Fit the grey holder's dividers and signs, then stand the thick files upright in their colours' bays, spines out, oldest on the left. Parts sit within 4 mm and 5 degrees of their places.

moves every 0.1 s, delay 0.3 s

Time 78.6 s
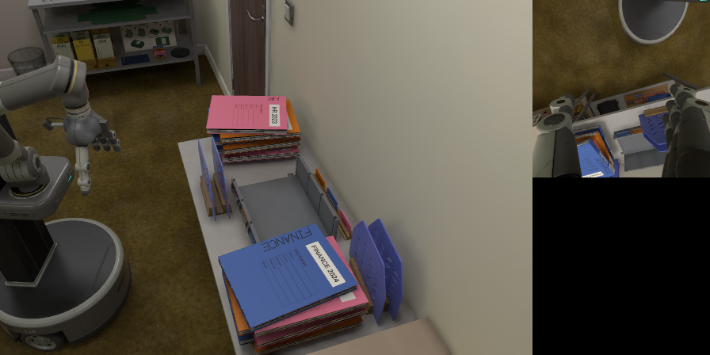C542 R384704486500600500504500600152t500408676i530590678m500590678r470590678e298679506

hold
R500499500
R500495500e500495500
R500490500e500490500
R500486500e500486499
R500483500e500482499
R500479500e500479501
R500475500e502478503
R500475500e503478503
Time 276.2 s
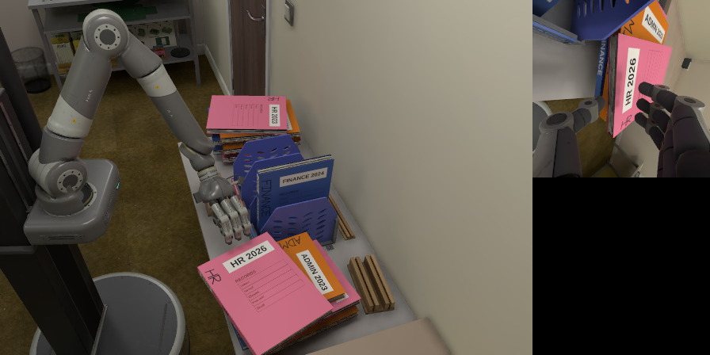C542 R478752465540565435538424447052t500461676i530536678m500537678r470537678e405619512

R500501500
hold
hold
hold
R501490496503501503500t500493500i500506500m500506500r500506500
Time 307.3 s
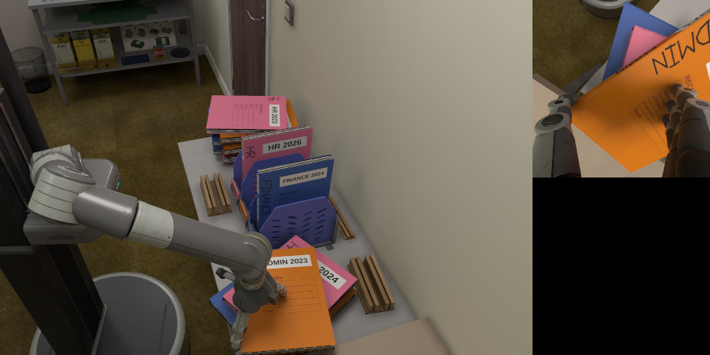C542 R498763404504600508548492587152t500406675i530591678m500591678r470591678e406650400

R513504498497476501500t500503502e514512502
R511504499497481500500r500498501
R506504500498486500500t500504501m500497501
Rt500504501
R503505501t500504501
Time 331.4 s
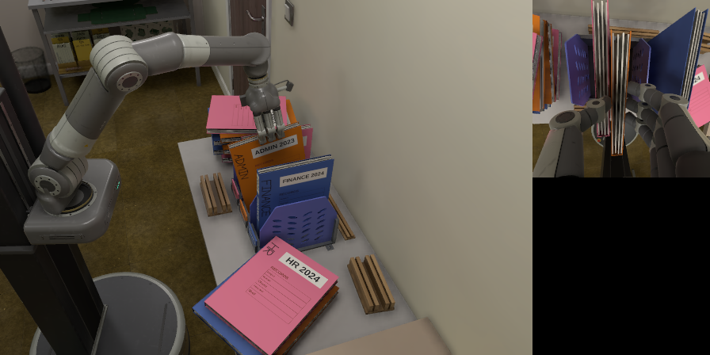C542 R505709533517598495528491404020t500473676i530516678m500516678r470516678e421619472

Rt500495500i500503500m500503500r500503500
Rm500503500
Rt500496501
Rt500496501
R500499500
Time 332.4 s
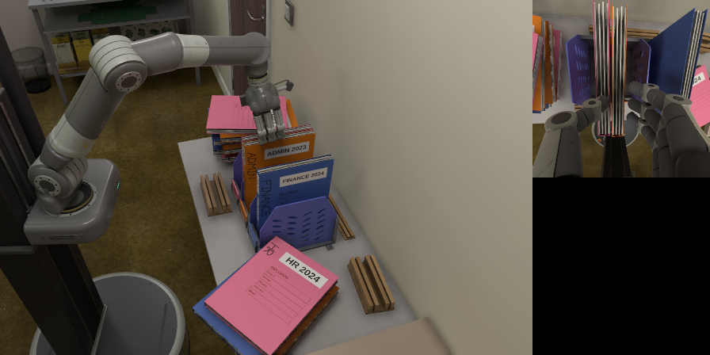C542 R505709533517598496528491404032t500466676i530521678m500522678r470521678e420619472

Ri500502500
Rm500501500
hold
hold
R500500500
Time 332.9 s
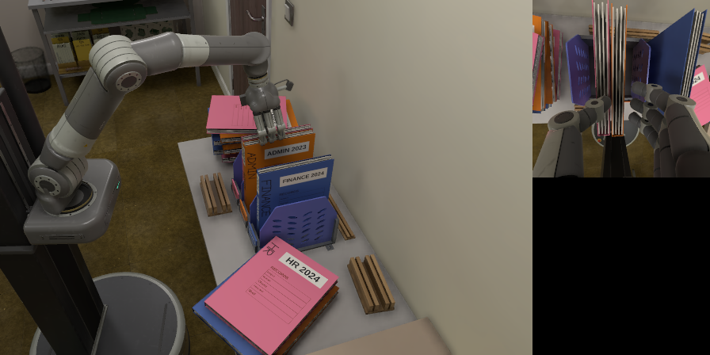C542 R505709533517598495528491404032t500471676i530526678m500526678r470526678e421619472

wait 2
R499491494499496500500t500493500i500508500m500508500r500508500
R496484486497492500500t500497500i500503500m500504500r500504500
R491486471496488501500t500490500i500510500m500510500r500511500
R488493458495484501500t500497500i500502500m500502500r500503500
R488500451495483502500t500490500i500510500m500509500r500510500e476487478
R487505450495483502500t500497500i500503500m500502500r500502500e477489479
R488510450496483502500t500490500i500510500m500510500r500509500e476491482
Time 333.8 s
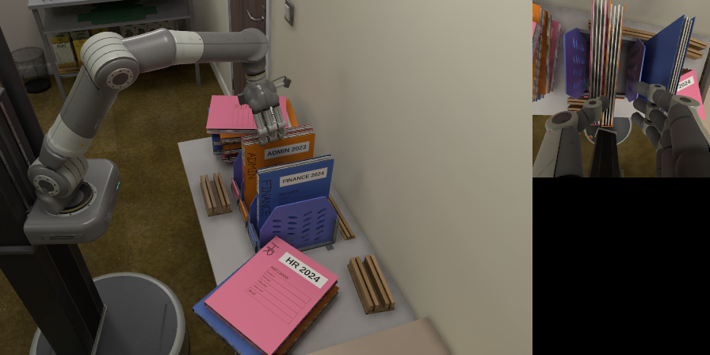C542 R503704526518598494538487409042t500466677i530532678m500532678r470532678e416616470

R488514451497484502500t500497500i500502500m500503500r500502500e479493484
R489517453497484503500t500490500i500510500m500510500r500510500
R491521453498484503500t500497500i500503500m500503500r500503500
R491525454499484503500t500490500i500510500m500510500r500510500
R491527455499484503500t500496500i500503500m500503500r500503500
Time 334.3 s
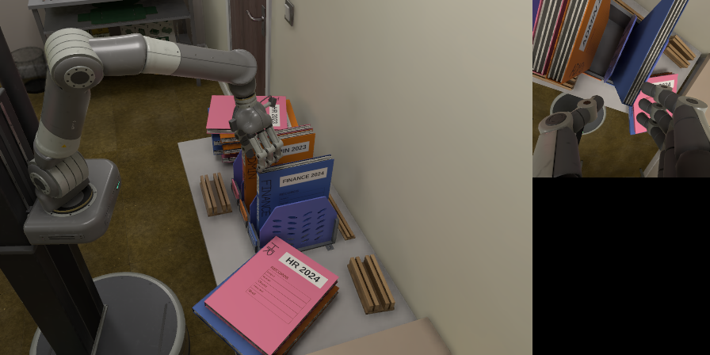C542 R497708498518598492566482427061t500457677i530541678m500541678r470541678e402610459

R492528457499484503500t500489499i500510499m500510499r500510499e498505477
R492530458499484503500t500496499i500503499m500503499r500503499e501508474
R492531458499484502500t500489500i500510500m500510500r500511500e502509473
R493532459499485502500t500496500i500503500m500503500r500504500e503511472
R493532460500485502500t500489500i500511500m500511500r500511500
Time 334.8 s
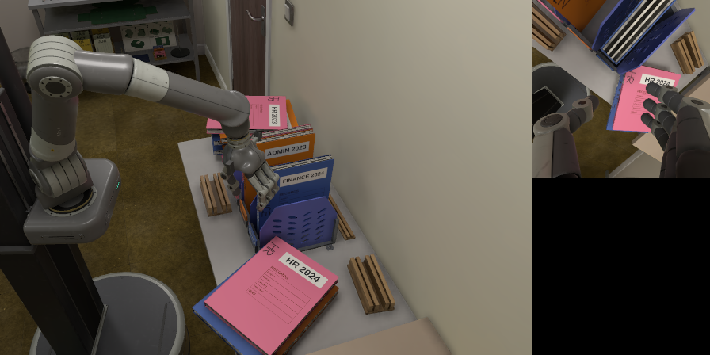C542 R492722473515599495587485452079t500448676i530550678m500550678r470550678e397610448

R494533461500484502500t500484500i500516500m500516500r500516500
R494533460499484502500t500477500i500518500m500518500r500523500
R494534461499485503500t500473500i500520501m500520501r500525500
R495536464500485503500t500484501i500519500m500519500e507524468
R495537467500485502500t500492500m500513499r500508499e507525469
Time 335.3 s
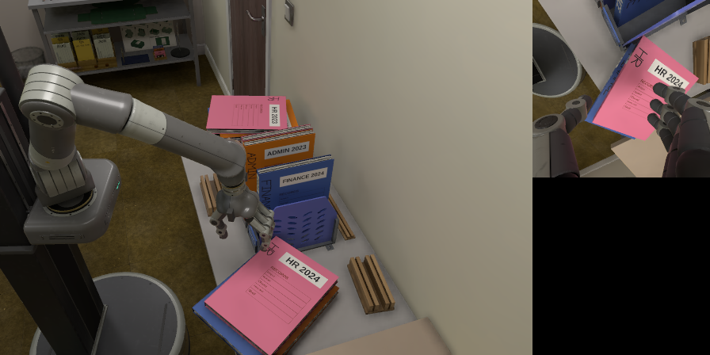C542 R488740450512599498598488482107t500434676i530565678m500565678r470565678e399617432

R496532477500488502500t500494498
R498524489500493501500t500496499
R500513497499497500500t500497499
R500504499499499500500
hold
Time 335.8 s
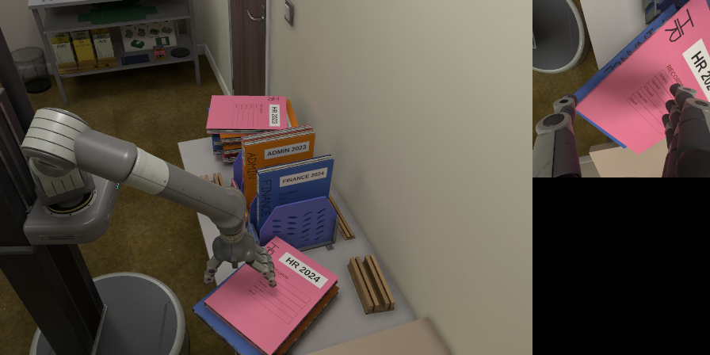C542 R485760432507600501599493510152t500410677i530590678m500590678r470590678e404630416

hold
hold
R500507500
R499514500
R500516500
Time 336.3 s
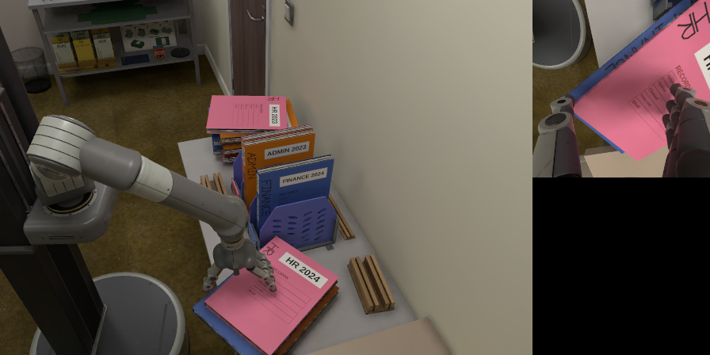C542 R485763431506600501599494513152t500408676i530590678m500590678r470590678e406632415

R500513500500499500500
R500507495500495500500
R501505491500491501500
R503504486500487501500
R505504481499482501500m500499501r500500501e498514485
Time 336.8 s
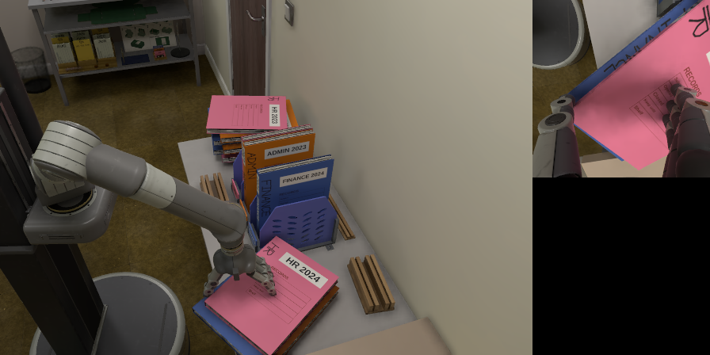C542 R485769430507600501599493515152t500408676i530591678m500591678r470590678e408634414

R506504480499478502500
R507504479499477502500i500497501
R508504479499476502500m500498501
R510504479500475502500i500496501
R513504479499475502500t500501500
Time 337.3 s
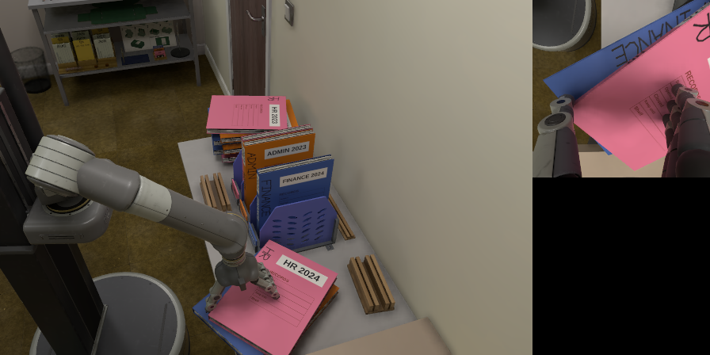C542 R487769422507600503593492536152t500407676i530592677m500592678r470591678e406638408

R514504480499475502500m500497501
R512504485499478502500
R508503491499484502500i500496502
R501500500498493502500r500499500
R495494508498500502500m500497501
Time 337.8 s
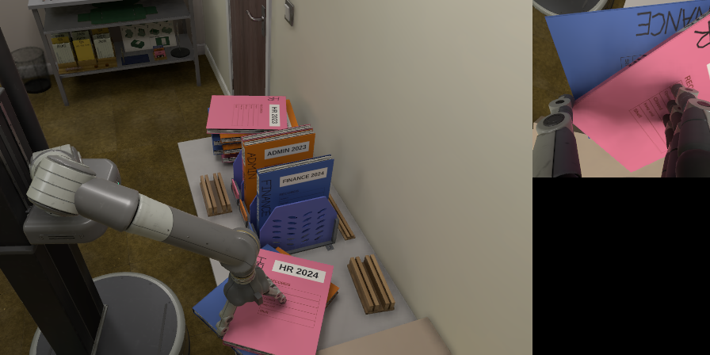C542 R493769411506600505577492563152t500407676i530591677m500592678r470591678e406646402

R496484511499501502500e497489507
R503476510499499502500i500499500m500499500e500490508
R519481512498501503500i500502499m500501500e517497513
R538490519498503504500e536508518
R547495522498504504500e544516521
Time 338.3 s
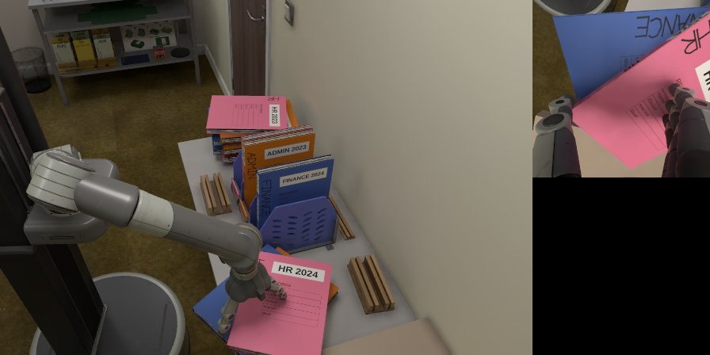C542 R493764412505600504576493564152t500407676i530588679m500589679r470590678e406645403

R547497522498505504500e544519524
R546497522497505503500e543520527
R546497522497505502500e541522529
R546498523497505502500e539525532
R543500522497505502500
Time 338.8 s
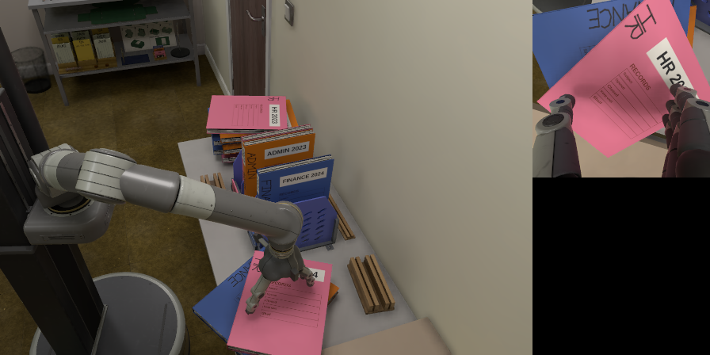C542 R515759423498600501581501559152t500408676i530590678m500590678r470590678e423649413

R531506515497504501500
R518511508498502500500
R508508503t500499500
hold
R501500500
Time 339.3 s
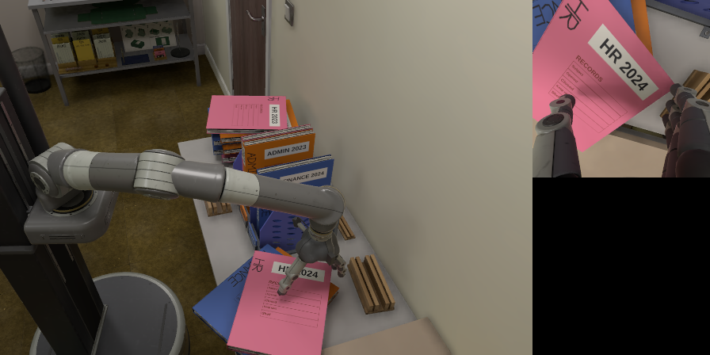C542 R536761434493600496585508551152t500408676i530590678m500590678r470590678e444664431

hold
R500500499500501500500
hold
R500500499
R502502492500502500500
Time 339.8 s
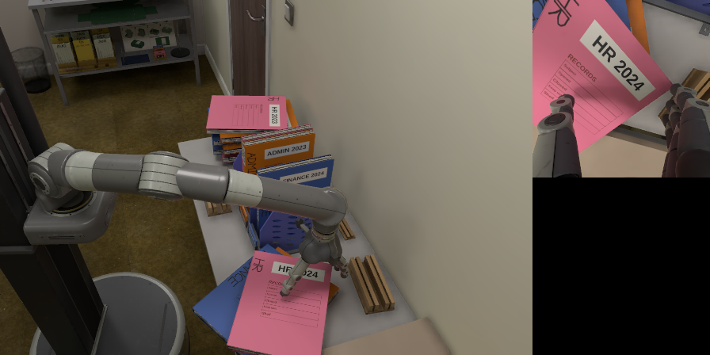C542 R537762434494600496586507551152t500407676i530590678m500590678r470590678e446666433

R504504485500505500500
R504507483500506500500
R504511485500505500500
R503514491
R500514498500500500500
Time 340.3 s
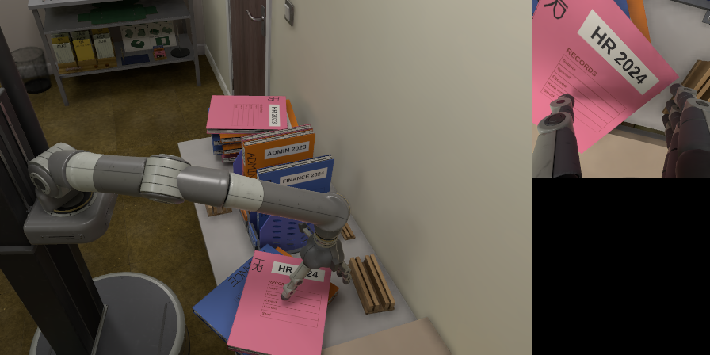C542 R538763430493600496588507546152t500407676i530590678m500590678r470590678e447668433

R496508505500496500500
R492503510500491500500
R488500515500487500500
R484500520500484499500e489481490
R480501521500482499500e487481488
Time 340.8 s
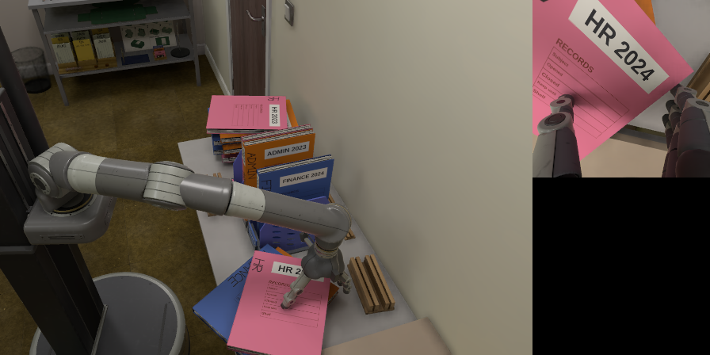C542 R538769427493600496588508547152t500407676i530591678m500590678r470590678e448673432

R478501521501481500500t500501500i500498501
R476501520501481501500
R474501518501481500500i500496502
R472501516501480500500
R470500515501480501500i500494503
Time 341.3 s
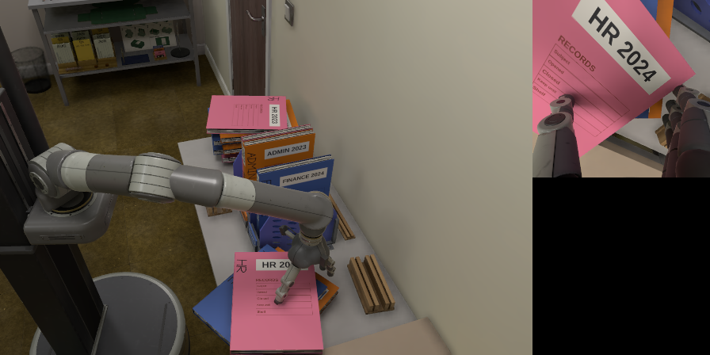C542 R529769437495600494571508569152t500407676i530593677m500590678r470590678e443663428

R470501512501481501500i500493503
R471501509501481501500i500493503
R475501507501484501500i500492503e486490490
R482501504500489500500i500491503e490494492
R493500500500496501500
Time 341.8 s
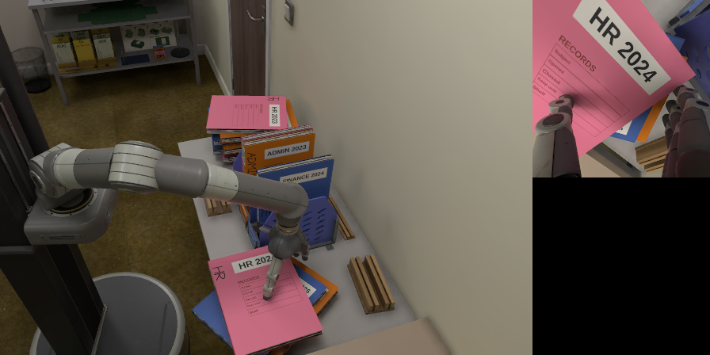C542 R515769444497600493546508589152t500407676i530594677m500590678r470590678e435653424

R501497498501502501500t500506501i500494502m500496500r500496500
R505487497501504500500i500498501m500495500r500495500
R505476497500504499500t500509500i500501500m500493500r500492500
R501474501500509497500t500507501i500499500m500501500r500499500
R498478505501515495500t500509502i500493501m500497501r500496501
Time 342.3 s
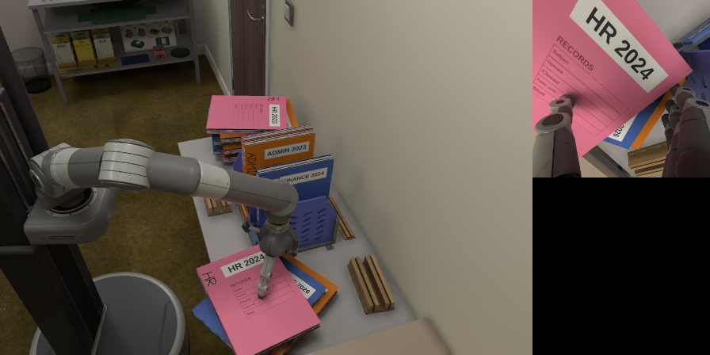C542 R510768445497600493539507592152t500410676i530588679m500587679r470587678e431650422

R495485507501517494500t500502499i500494499m500494499r500494499
R492491509501517494500t500507498i500490499m500490499r500489499
R491495510500518494500t500506498i500491499m500491499r500490499e489487501
R490497510500518494500t500506500i500489500m500489500e490488503
R490499510500517495500t500505500i500489500m500496500r500495500
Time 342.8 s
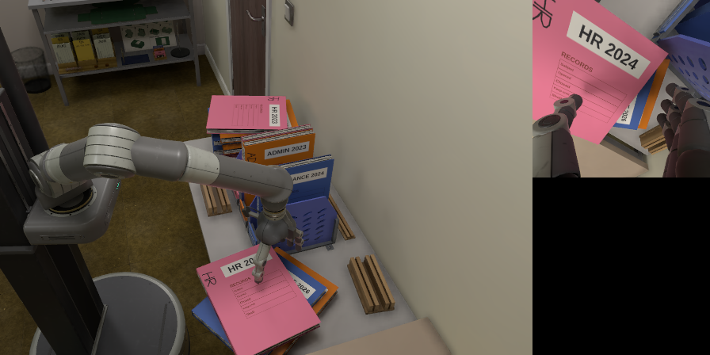C542 R510757447504600494561502580136t500420677i530582679m500579679r470578679e425641424

R489500510500517495500t500506500i500489500m500493500r500494500
R489501510500517494500t500507500i500491500m500496500
R489501510499517494500t500508500i500496500m500492500r500494501
R489501511499518494500t500508500i500495500m500496500r500494501
R488501511499518494500t500508500i500495500m500493500r500491500
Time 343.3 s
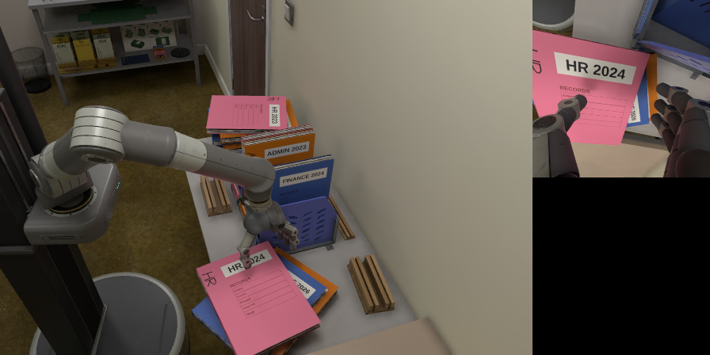C542 R504756453513599491584494554115t500429676i530565678m500567678r470567678e420634427

R488501509499517494500t500508500r500491500
R488501509499517494500t500507500i500495500m500492500r500496500e498489516
R488502509498517494500t500507500i500495500m500495500r500495500e499491517
R489502509498517494500t500507500i500492500m500492500r500495500
R489501510498517493500t500507500i500495500m500495500
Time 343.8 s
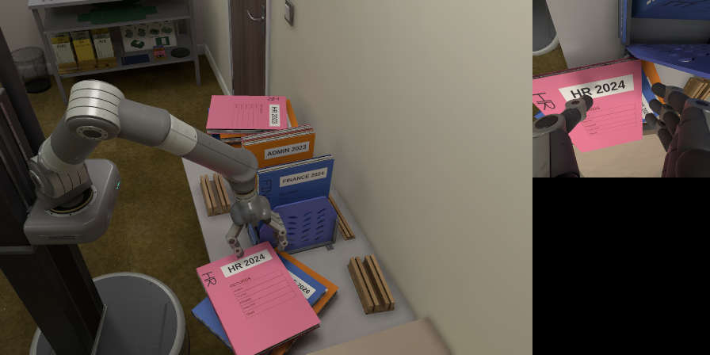C542 R498756458520597483596484524096t500440676i530558678m500559678r470556678e417625436

R488501510498517492500t500507500i500492500m500492500r500492500
R488501508497517492500t500509500i500495500m500495500r500495500
R489502508497517492500i500495500m500495500r500492500
R489503508497516492500i500495500m500495500
R488503507497516491500t500505500i500491500m500491500r500492500e506500515
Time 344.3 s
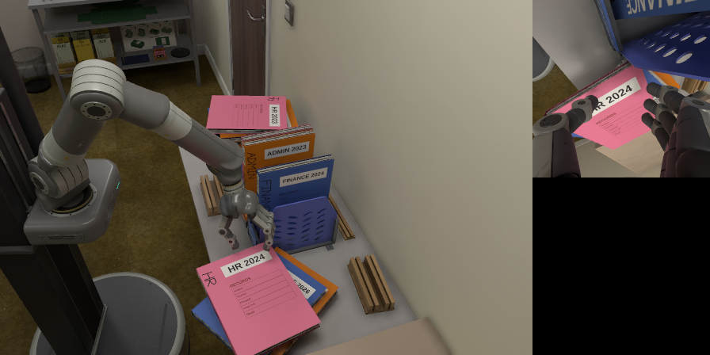C542 R491757463526592472595471492076t500449676i530549678m500549678r470549678e416620447

R489503507497516490500t500505500i500495500m500495500e508502514
R490504507497515490500t500506500i500495500m500495500r500495500
R490505507496514489500t500506500i500495500m500495500r500496500
R490505505496514488500t500506498i500496499m500496499r500496499
R490505504496514488500t500502500i500497500m500497500r500498500
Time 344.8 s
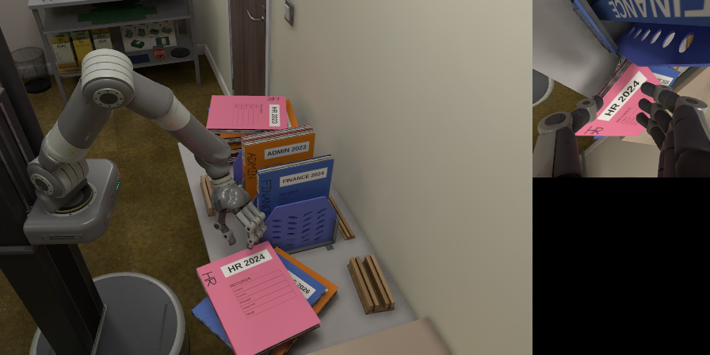C542 R485758467531586458582454466060t500457676i530540678m500540678r470539678e419619457

R490507503495513488500t500501500r500499500
R491508501495512487500
R492509499495512486500
R494512495495512486500
R496515492495511487500
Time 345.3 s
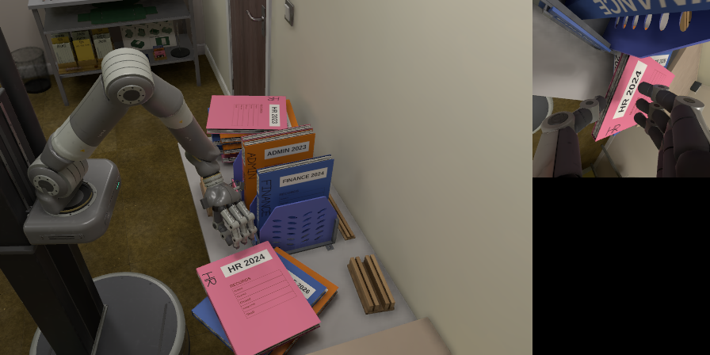C542 R480761469537574443558434452050t500462676i530536678m500536678r470536678e426624467

R500516490496508490500
R503514489498505493500
R503508493
R501503497499500499500
hold
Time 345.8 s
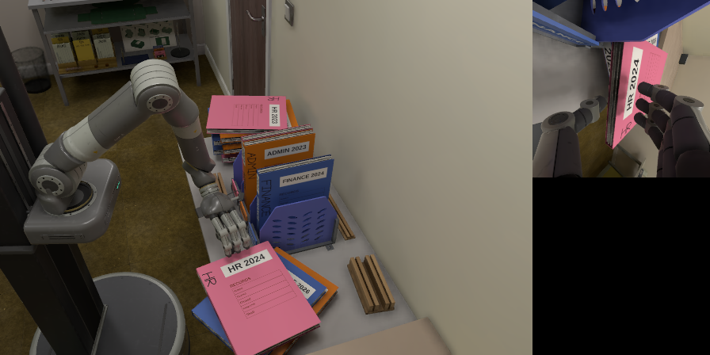C542 R478769464540560431531420449050t500463676i530536678m500536678r470536678e438635476

R500500500500500500500
hold
hold
R505507499500503500500
R511513497500505500500
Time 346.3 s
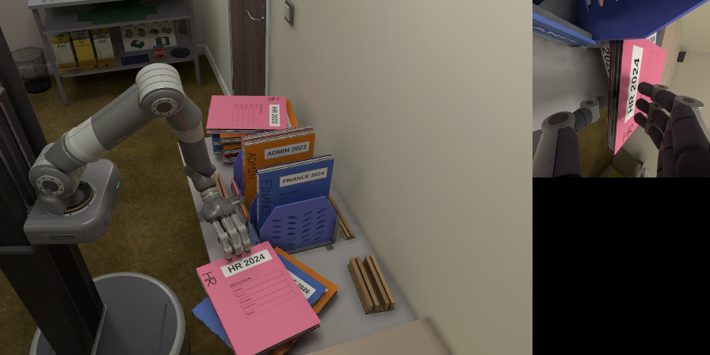C542 R479770463540558430529419449050t500463676i530536678m500536678r470536678e440638477

R512509491
R508502488500501500500
R503499492
R502500497
hold
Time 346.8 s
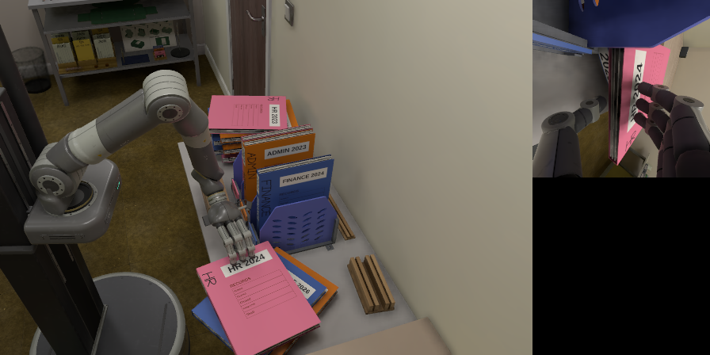C542 R483774460537558428527419448050t500463676i530536678m500536678r470536678e443642476

hold
Rt500505500i500495500m500495500r500495500
Rt500512500i500488500m500488500r500488500
Rt500512500i500488500m500487500r500488500
Rt500499500i500487500m500487500r500487500
Rt500504498i500500499m500500499r500500499
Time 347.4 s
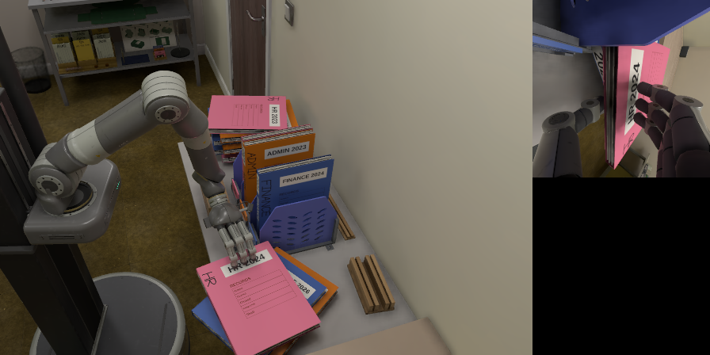C542 R484773459537558428526419448045t500465676i530533678m500533678r470533678e443641475

Rt500511496i500499498m500499498r500499498
Rt500519494i500498497m500498497r500498497
Rt500517495i500495498m500495498r500496498
Ri500493498m500493498r500493498
hold
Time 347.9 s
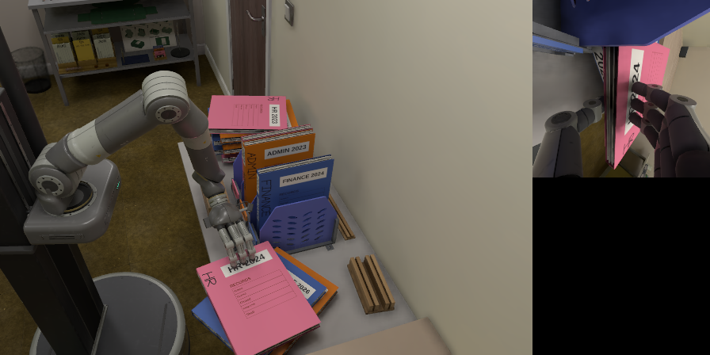C542 R484774459537558428526419448035t500468676i530527678m500527678r470527678e443642475

hold
R500484500503500502500e488484487
R500468499505500503500
R501455497507500503500
R501447496508500504500t500512497m500493498r500492498
R503443494509501504500t500512497r500490498
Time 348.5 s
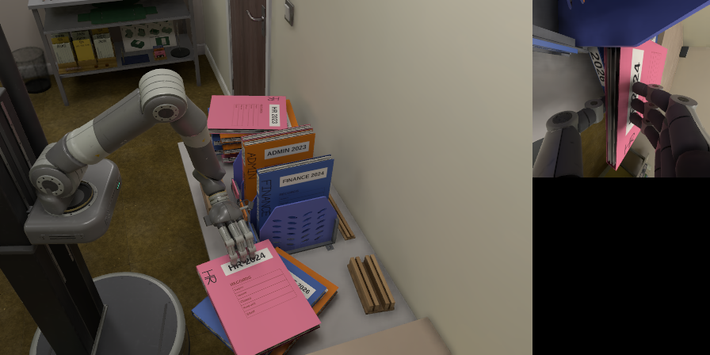C542 R484769459536560429528420447032t500471675i530526677m500527678r470527678e441640473

R503443493509501504500i500497500m500494499
R505444491509501504500t500511497i500497500m500494499r500489497
R506444490509500504500t500512496i500496500m500494499r500490497
R508445487509500504500t500512496
R509446483509501504500t500513496i500494498m500494499r500494499e461485499
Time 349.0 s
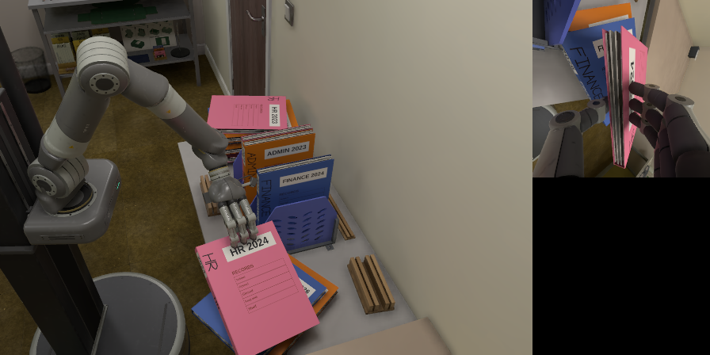C542 R485741454531572438533431436025t500475675i530521676m500523677r470525678e415616464

R511448479509500505500i500493498
R512450476509500505500r500494498
R513455475511500506500i500492498m500493498r500492498
R513460476513500507500
R510459485511501506500i500493497
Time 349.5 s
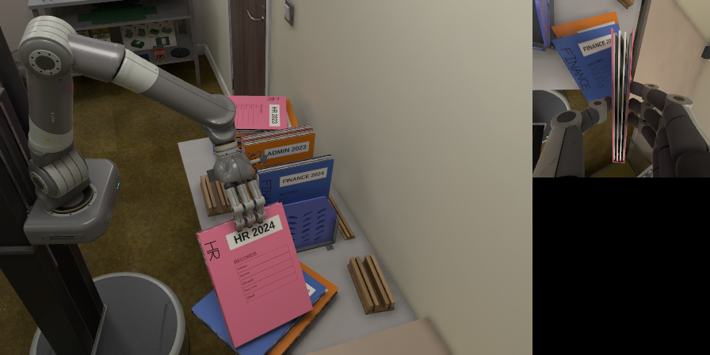C542 R490712445525584452538446425021t500477675i530520677m500521678r470522678e390605463

R505454500508502505500
R502448516506502503500i500491496
R500448524505503502500
R499450527504503502500
R498452529504503502500e503501501
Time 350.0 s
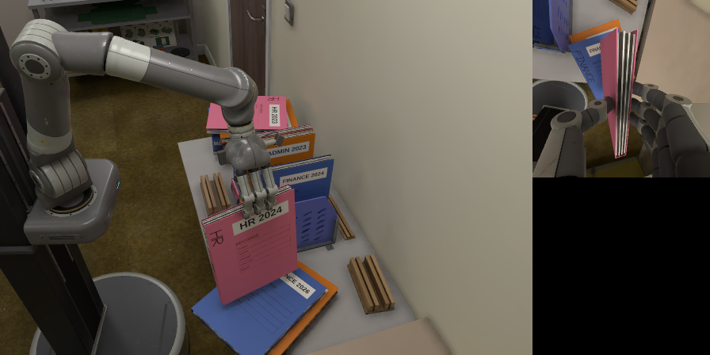C542 R495689439514595471541468415021t500477675i530520678m500521678r470522679e389605459

R496452530504502501500
R494452528503502501500
R493452529503502500500
R492453530503502499500
R489454532502502499500
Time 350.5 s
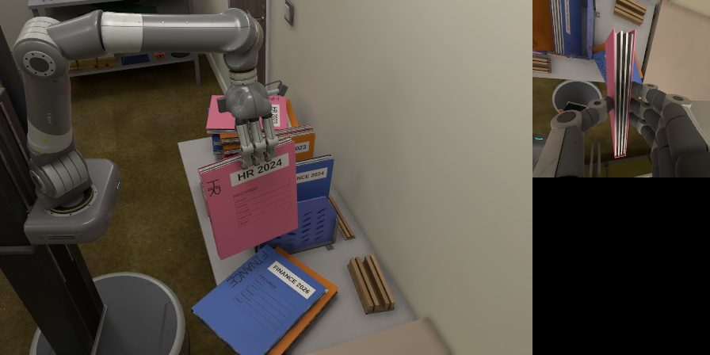C542 R494663455510597480538478410021t500476675i530519677m500520678r470521678e389605461

R488457534503502498500
R487461537503501498500
R486465539503501498500
R486471544504501498500
R485477548505501498500
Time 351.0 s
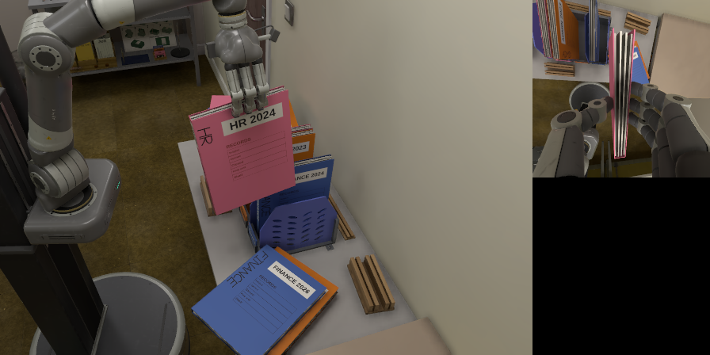C542 R489639473512598486535483408021t500476675i530519677m500520678r470521678e389604465

R486483549505501498500
R487489551505500499500e502502505
R488496551505500500500e505502504
R489500551505500501500e507503507
R489503551504500501500e509503508
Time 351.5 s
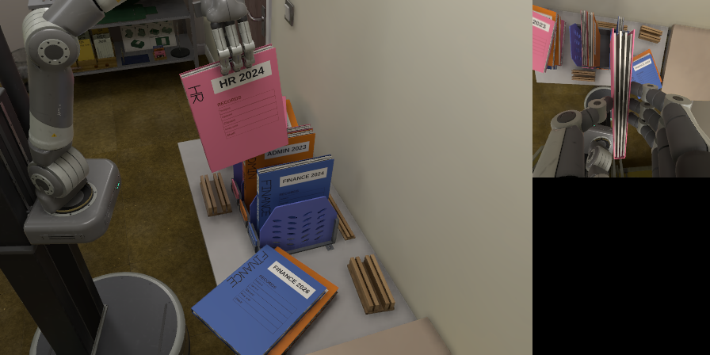C542 R482627499516599494533489406021t500476676i530519677m500520678r470520678e389604471

R489506551504501501500t500513496i500491497e511504508
R490509550e513505509
R492512547500501500500
R496515539498501499500
R498516531497501499500
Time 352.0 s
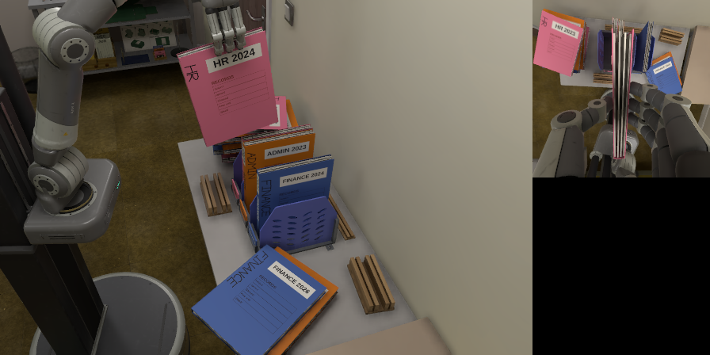C542 R476631528514599500532496405021t500475676i530518677m500519678r470520678e394605475

R500514519497501499500
R501510511497501498500
R500504505
Rt500514496i500491496m500495499
R499497499500500500500
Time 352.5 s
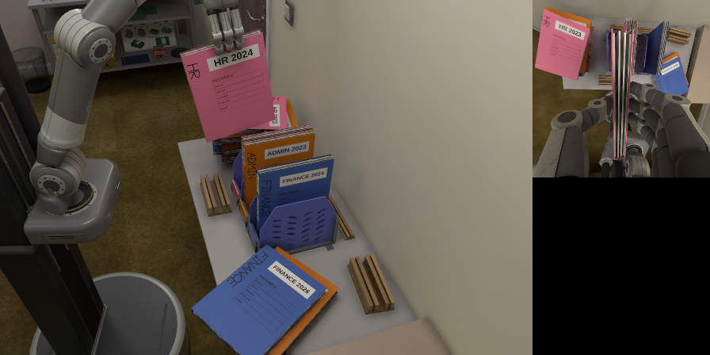C542 R474640545514599494530490405021t500475676i530518677m500519678r470520678e402609482

hold
hold
R499496499500500499500
hold
Rt500514495i500490495r500493498
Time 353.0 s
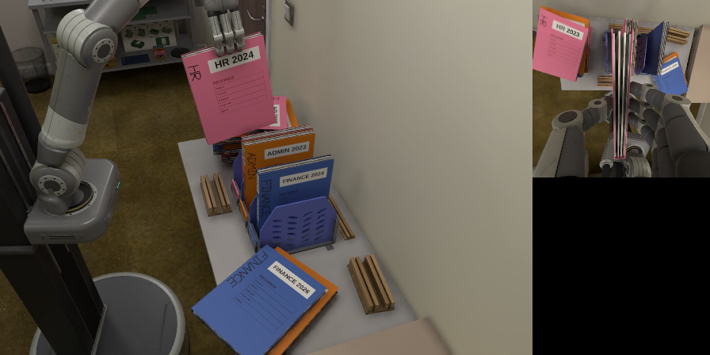C542 R475642547514599493529489405021t500476677i530518677m500520678r470520678e402609483

hold
hold
hold
R504507501501501500500
R510519502t500519492i500487494m500492497r500490496
R514527503501502501500t500520492r500489496
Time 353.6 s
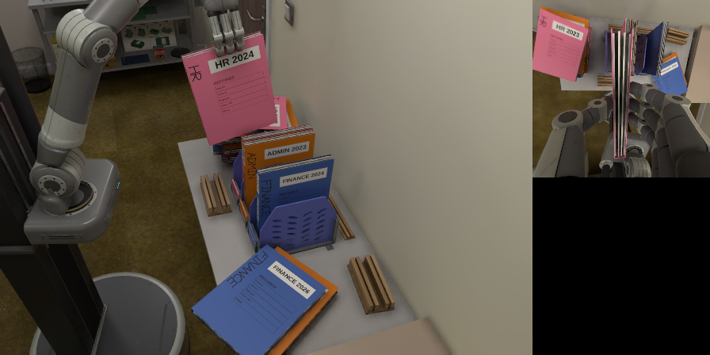C542 R475642546515599493529489405021t500476677i530518677m500520678r470521678e402609483

R515529503502502501500t500521492i500486494m500491497
R516531504e516508494
R517533504501501500500e519510495
R520537505501501500500e519510498
R521540507
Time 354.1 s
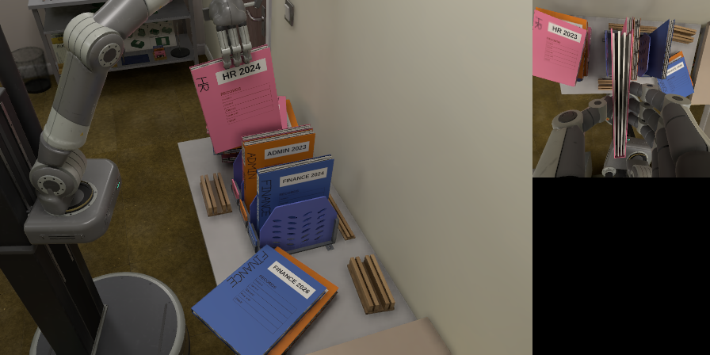C542 R480654548513599494527491404020t500476676i530518677m500519678r470520678e407611482

R521541507
R521540507
R519537506
R516533505
R512526503e515512499
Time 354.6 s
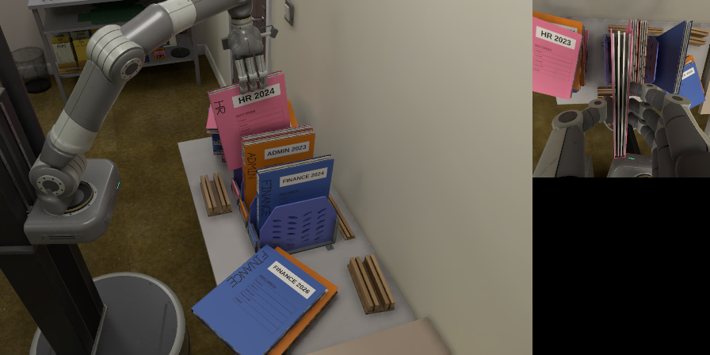C542 R492677551512599494526491404020t500476676i530518677m500519678r470520678e418618481

R508520502e512510498
R504517501e507506498
R501516501501500499500e504503497
R498518499501500498500
R495519498501500497500i500485494r500489497
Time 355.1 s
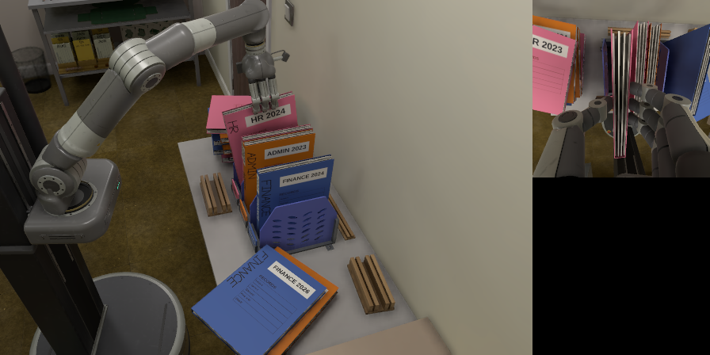C542 R501696554512599495526492404020t500476676i530518677m500519678r470520678e428626482

R494517498
R494513498501500498500
R497507498
R498500499
hold
